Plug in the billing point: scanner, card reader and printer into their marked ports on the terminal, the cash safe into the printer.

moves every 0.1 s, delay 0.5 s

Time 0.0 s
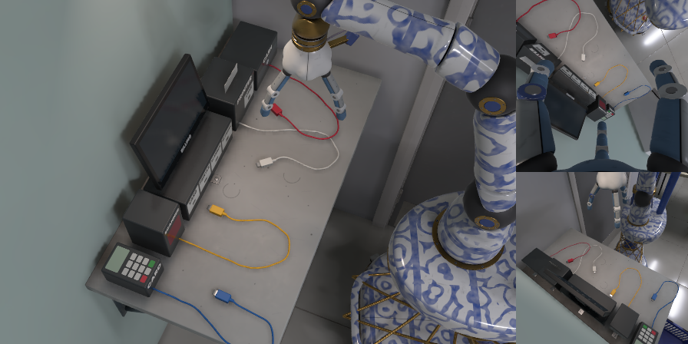C559 R519735433501600500494500400142t500418647i571541647m429541647e592695406

hold
R498504498500504502500t500506500i495497500m505497500
R495511494499511506500t500512500i490494500m510494500
R494516491498516508500i490494500m510494500
R493516490498517509500t500509499i491495499m509495499
R492516491497517509500t500506500i491495500m509495500
R493516491497516508500t500506500i490495500m510495500
R493515492496516508500t500506500i490494500m510494500
R493515492495517508500t500507500i490494500m510494500
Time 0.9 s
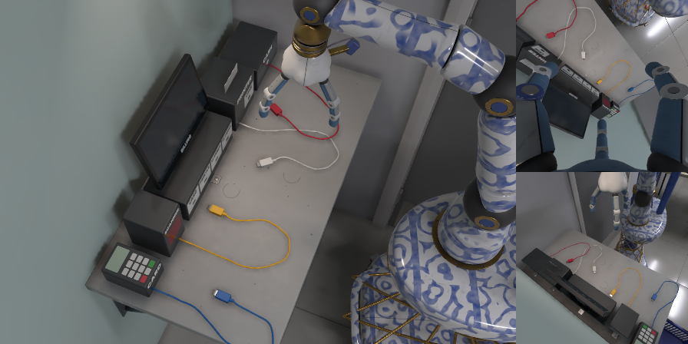C559 R517739431495600499483498402131t500427647i564537647m436537647e594694405

R493514492495517508500t500507500i490494500m510494500
R493514492495516508500t500508500i490494500m510494500
R493514492495516508500t500508500i490494500m510494500
R493515492494516507500t500509500i490494500m510494500
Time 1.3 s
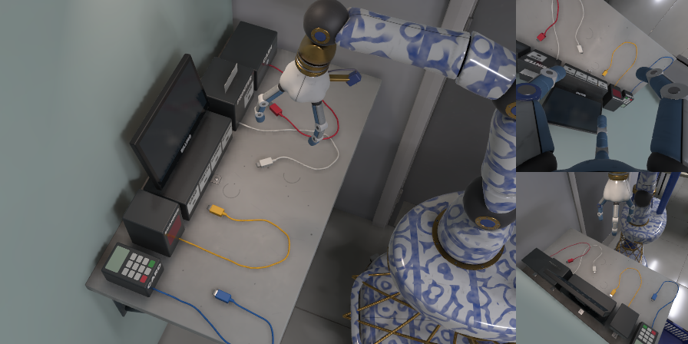C559 R514746427482598498459491409109t500435647i553531647m447531647e601692402

R493515492494516507500t500509500i489494500m511494500
R493514492493516507500t500509500i489494500m511494500
R494514493493516507500t500512500i489494500m511494500
R493514493493515507500t500512500i495497500m505497500
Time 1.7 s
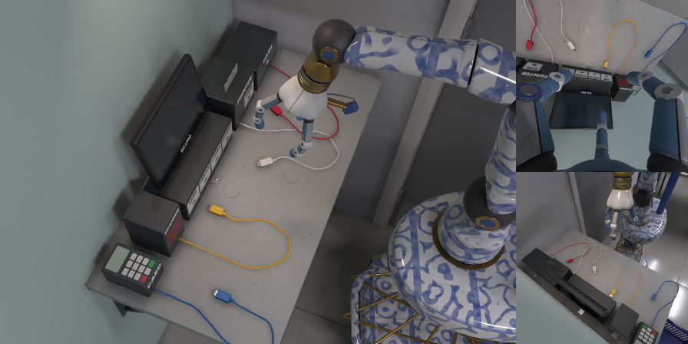C559 R510753424470595497439478424085t500444647i541524647m459524647e606692400

R493515493492515506500t500512500i495497500m505497500
R493515494492516506500t500512500
R493514494492516506500t500504499i492495498m508495498
R494514494491516506500t500514495i479488490m521488490
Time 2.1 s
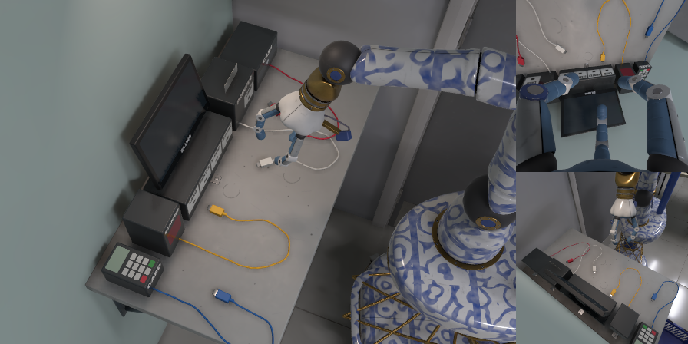C559 R507759420459591497425464444059t500455647i529517647m471517647e609691398

R494515495491515506500t500504500i500500499m500500499
R493515495492515506500t500510497i493496496m507496496
R493515495491515505500t500497503i511506505m489506505
R493515495491516505500
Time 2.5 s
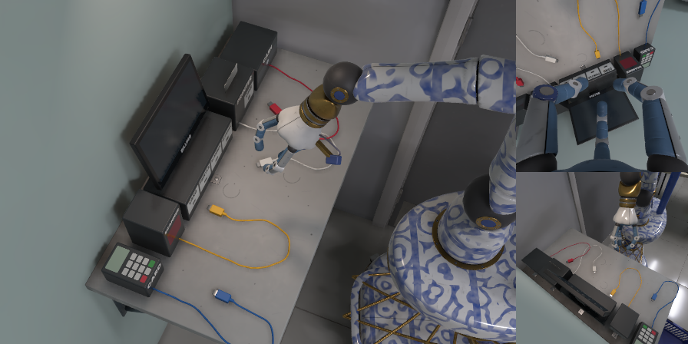C559 R503766417450587497418452468040t500470647i523514647m477513647e610691398

R493516496491516506500
R494516495491515506500
R494516496491515505500
R494516496491515505500
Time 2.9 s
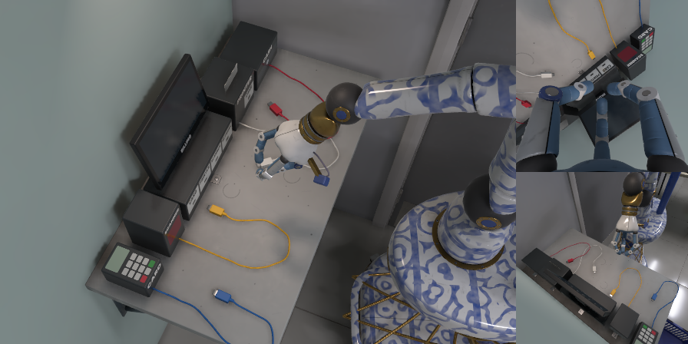C559 R500772415442582499419442495021t500479644i514508643m486508643e610691397

R493516497490515505500
R493516497490515506500
R494517497491515506500
R494517497491515505500
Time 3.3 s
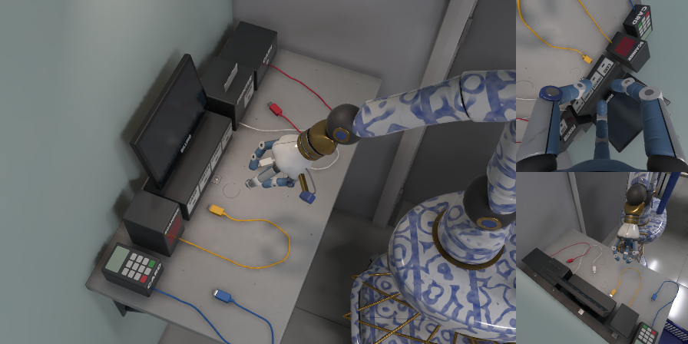C559 R497779413436577503426437522035t500475647i522512647m478512647e607691398

R494518498491515505500e482504495
R494519499491515506500e480504495
R494518499491515507500e479505497
R494519500491516507500e478506499
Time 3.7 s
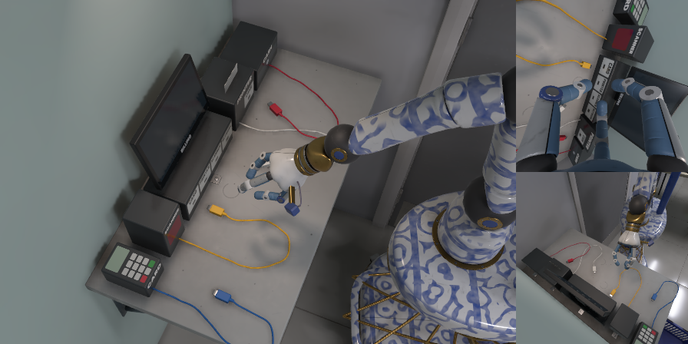C559 R493787412431572507439437548035t500474647i522512647m478512647e602692399

R495520500492515507500
R495519500492515507500
R494519501492515508500
R494521501492515508500
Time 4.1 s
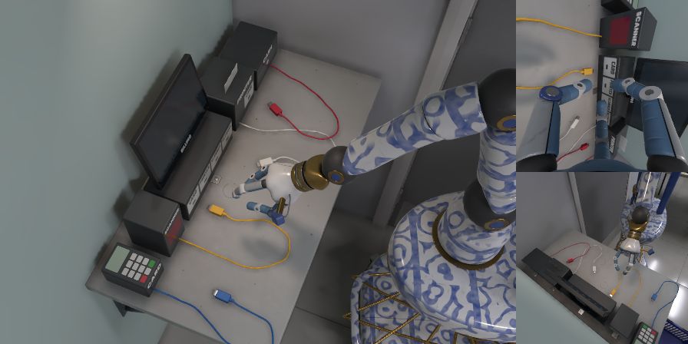C559 R491794411427567514458441569035t500474647i522512647m478512647e594694398

R495522501492515509500
R496521502493514510500
R495521502495511507500
R495520502498506503500
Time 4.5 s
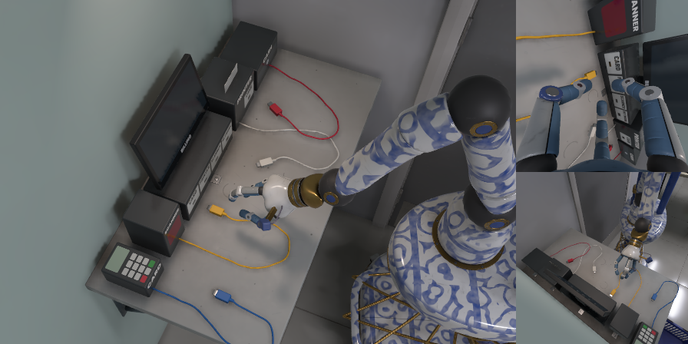C559 R488803411425562523482447583035t500474647i522512647m478512647e584697397

R496514501499502500500
hold
R500500501500500500500
hold
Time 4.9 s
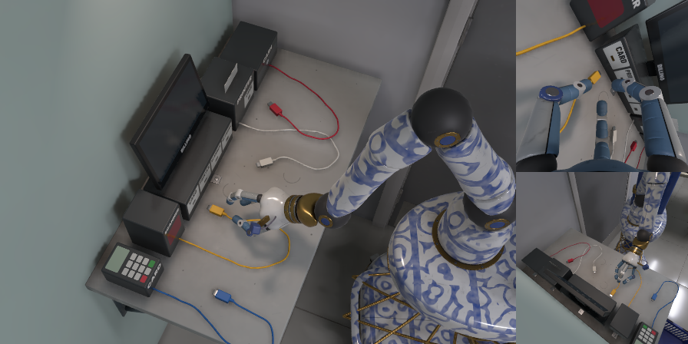C559 R486812413423555533508457590035t500474647i522512647m478512647e571704396

R500500500
R496501501
R490502504
R486504507
R485506507
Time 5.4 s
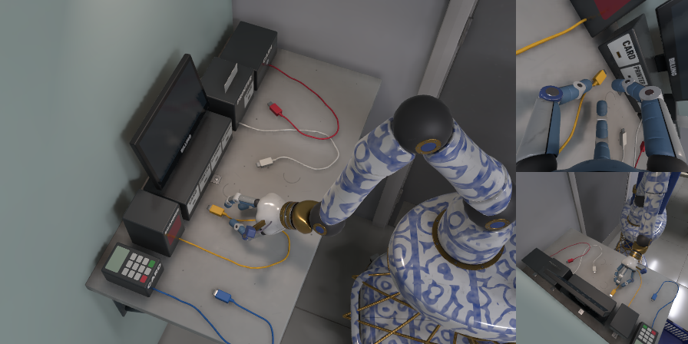C559 R484817413424554535511458590035t500474647i522512647m478512647e564708396

R486507506500501500500
R489508506
R492507504
R495507503
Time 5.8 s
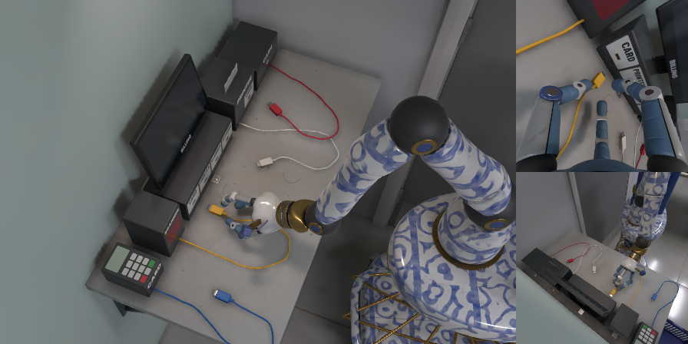C559 R481818414424554535511458590035t500474647i522512647m478512647e563709396

R497504502
hold
R500500500
hold
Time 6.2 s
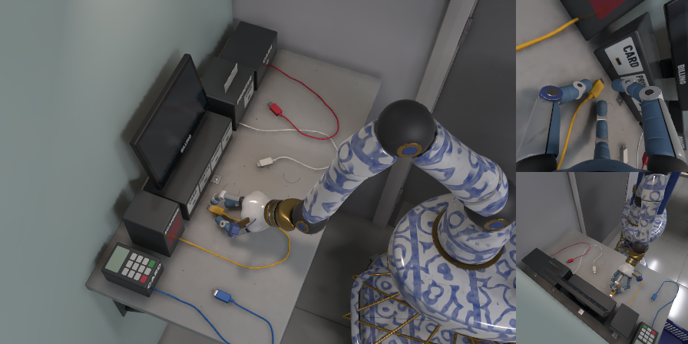C559 R476821417424555536512458590035t500474647i522512647m478512647e558713397

Rt500502500i499500500m501500500
R500501500t500506500i494497500m506497500
R500503500i493496500m509495500
R499503500t500506500i495497500m505497500
R500502500t500506500i495497500m505497500
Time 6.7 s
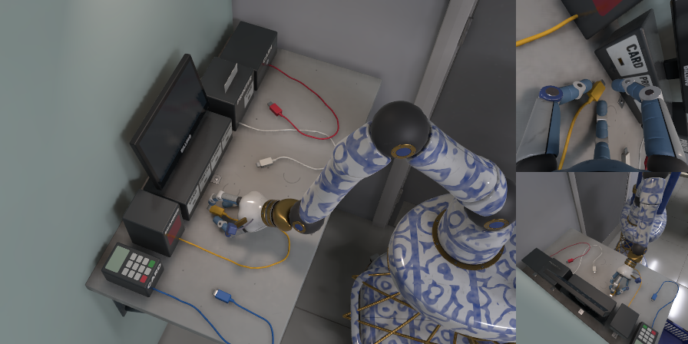C559 R475823418424555536512458590035t500474647i522512647m478512647e556715398

R500502500t500503499i497498498m503498498
Rt500504498i495497497m506496496
Rm506495496
R500502500t500505498i496497499m507493497
hold
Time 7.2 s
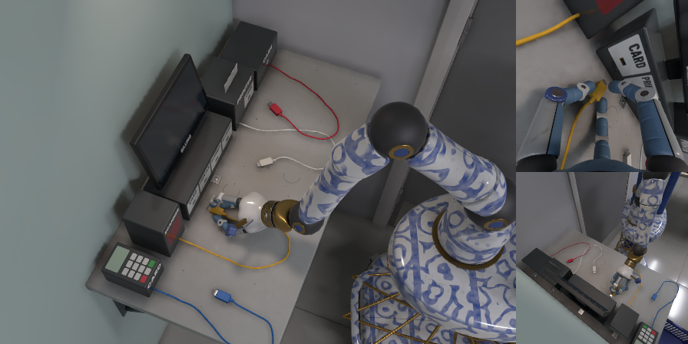C559 R474824418424554536512458590022t500481647i516510647m484509647e555715398

Rm505493498
hold
hold
R501501501t500506498i498499499m507491496
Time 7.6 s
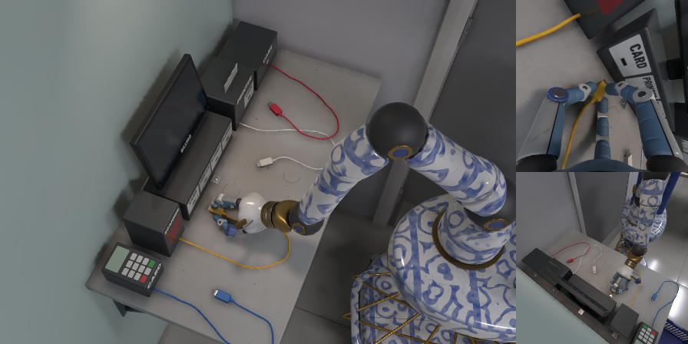C559 R474824417424554536512458590017t500483646i512507644m486510646e555716398

R501499501t500509497i494497497m511489493
R500498501t500509496i494497496
R500495500t500508497i497499498m509490494
R500491500t500505498i503502502m505491497
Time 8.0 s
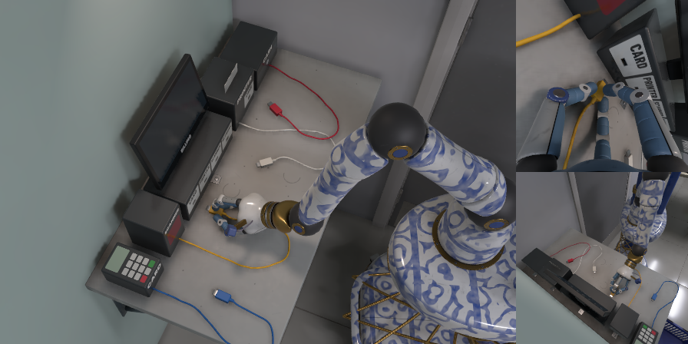C559 R474824417424554536512458590014t500483646i509505644m486510647e555716398

R501486501i505503503m503492497
R503483506500499500500
R507481513
R511485523500499500500m504492497
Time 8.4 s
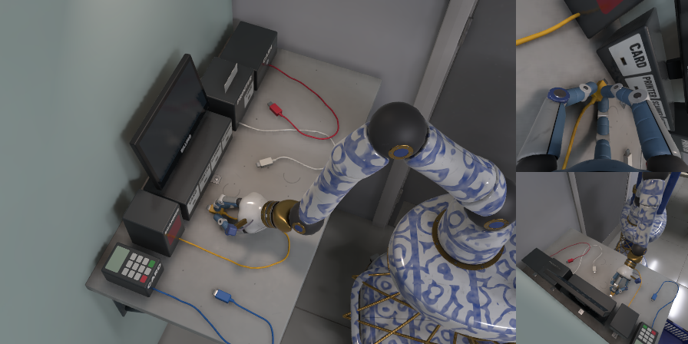C559 R475824418424555536512458590010t500483647i505503642m487510647e555715398

R515490531500498500500
R516495535500498500500
R515498535500498500500
R510500532
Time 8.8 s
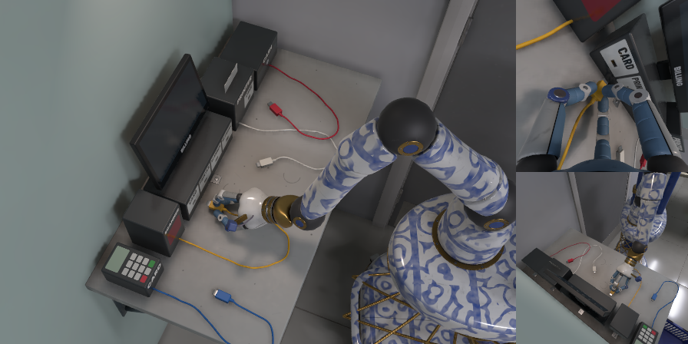C559 R475818419424554535512458590013t500483647i508505644m486510647e560711398

R505501528500499500500
R500503521
R498504515
R498503508
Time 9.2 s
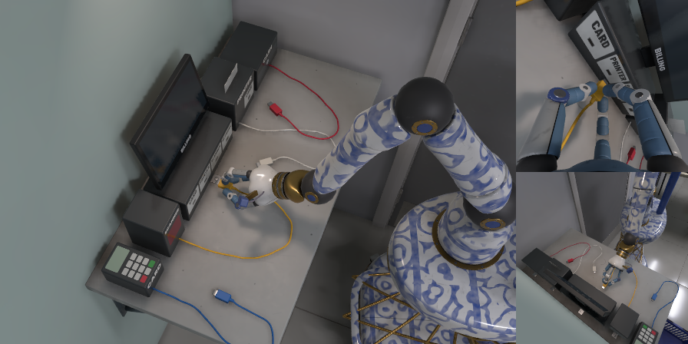C559 R481814431423554533510458590014t500483647i509505644m486510647e566707406

hold
R500499500
hold
hold
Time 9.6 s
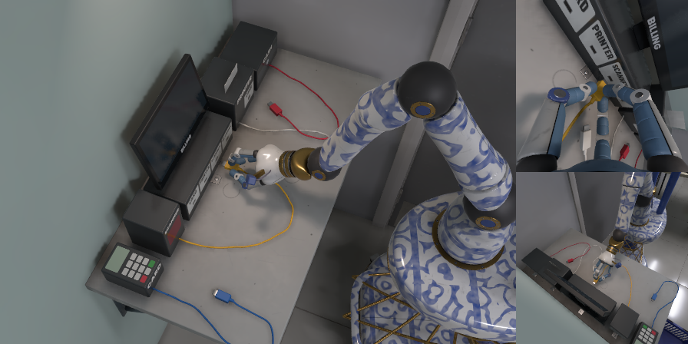C559 R483814443422554532508458591014t500483647i509505644m486510647e568707414

R496499500
R493499500499501500500
R494499501
R495500502
R495500503
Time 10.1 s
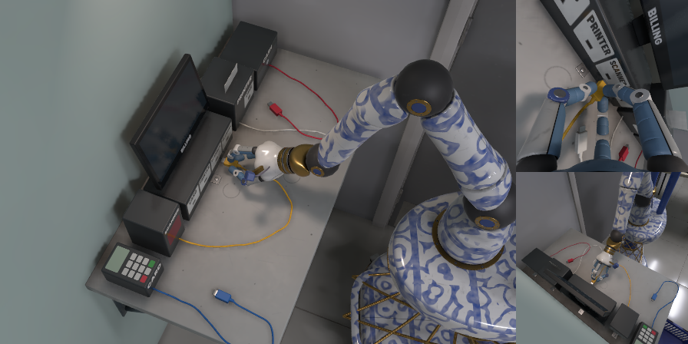C559 R483815445422554532508458590014t500483647i509505644m486510647e567708415

R496500502
R498500501
hold
Rt500506497
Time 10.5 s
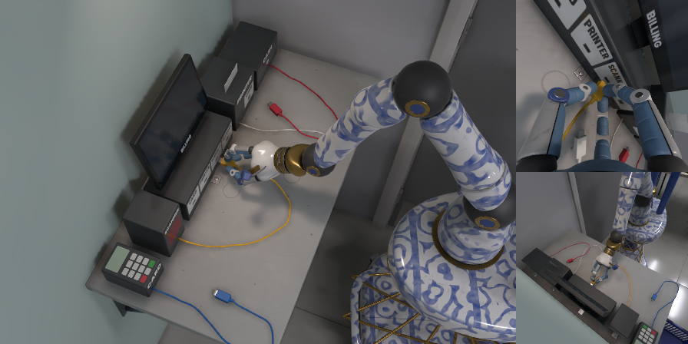C559 R481815445423555532509459591014t500483647i509505644m486510647e567708415

Rt500507497i498499499m506492496
Rt500509496i496498498m509489495
R498500501
R496500502t500511495i495497497m511488493
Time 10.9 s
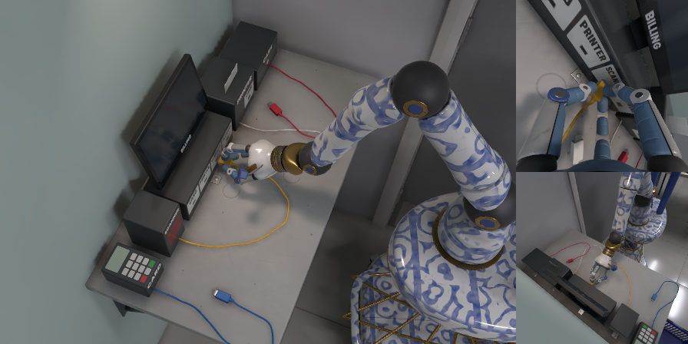C559 R479815446423555532509459591014t500483647i509505644m486509647e566709415

R495500502t500513494i494496496m514487491
R495500502t500515493i493496495m516486489
R495500502t500516492i493496495m518485488
R494500502t500517491i494496496m519483487
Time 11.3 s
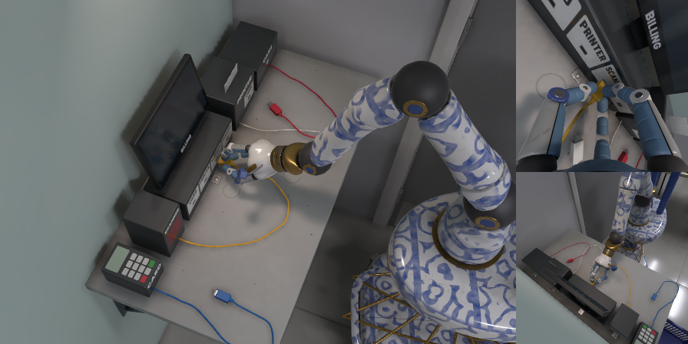C559 R479815446423555532509459591013t500483647i507504643m486509647e566709415

R493500502t500518490i494497496m520483485
R493500503m520483486
Rt500518491
hold
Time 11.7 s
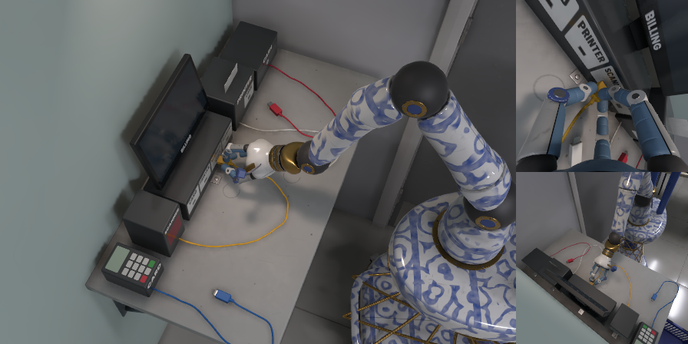C559 R478815446423555532509459591007t500483646i501501639m486509646e565709415

hold
R497500501t500516492i497498498m517483488
R499500500t500514493i498499499m516484489
R501500499i499500499m514485490
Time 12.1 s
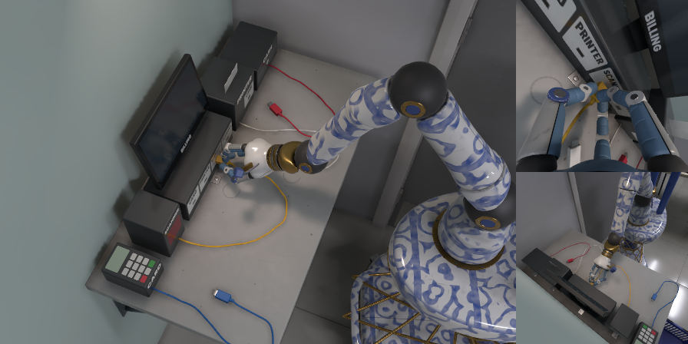C559 R477815447423555532509459591006t500484646i499500638m486509646e565710415

R502500499t500513494i499500500m513485491
R502500499t500510496i502501501m510486493
Rt500508497i504503503m508488495
Rt500510496i503502502m509487494
Rt500511494i501500500m511486492
Rt500509496i499499499m510491494
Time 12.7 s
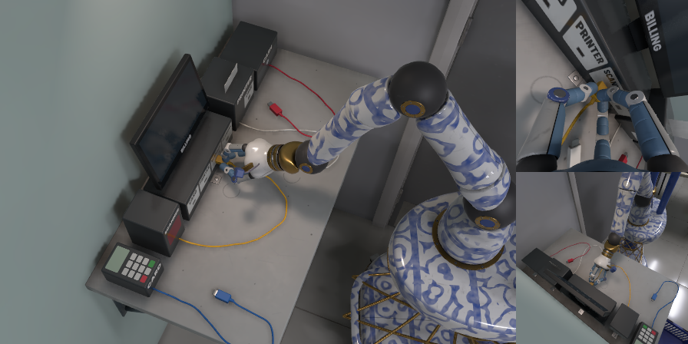C559 R478815447423555532509459591006t500484646i500500639m486510646e565710415

R500500500t500503499m503496499
Rt500499500i500501500m499500500
Rt500498500i502501501m498500500
R502499499t500498500i503502501
